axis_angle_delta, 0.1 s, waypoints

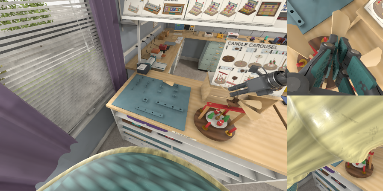R 669 -270 289, 40 33 -85, 60 -80 -2, 4. Camera 125 29 661, 64 26 -72, 38 -93 0

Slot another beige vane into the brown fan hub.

position: 0.0 0.2 -0.4; rotation: -0.88 0.47 0.07 0.6; gripper: 0.0
